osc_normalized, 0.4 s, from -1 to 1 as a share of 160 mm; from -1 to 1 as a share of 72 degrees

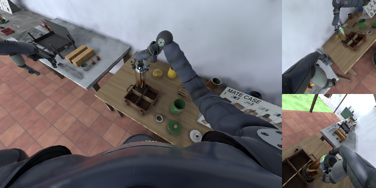R 549 -41 269, 1 0 -100, 40 92 1, 66, tips 15 7 125, 24 88 125, 6 88 125, -10 42 56, -22 42 51. L 456 390 402, 0 0 -100, -64 77 0, 53, tips 15 -13 125, 24 -80 126, 7 -81 126, -10 -40 66, -22 -39 59. Base. Head -5 60. Camera 117 -5 704, 50 -4 -87, -9 -100 0

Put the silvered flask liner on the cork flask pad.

[0.002, 0.003, -0.304, 0.000, 0.000, 0.000, -0.07, 0.007, 0.000, -0.006, 0.000, 0.000, 0.000, 0.000, 0.000, 0.000, 0.000, 0.000, 0.000, 0.000, 0.000, 0.000, 0.000, 0.000, 0.000, 0.000, 0.000, 0.000, -0.10, 0.000, 0.000, 0.000, 0.000, 0.000, 0.000, 0.000, 0.000, 0.000, 0.000, 0.000, 0.000, 0.000, 0.000, 0.000, 0.000, 0.000, 0.000, 0.000, 0.000]
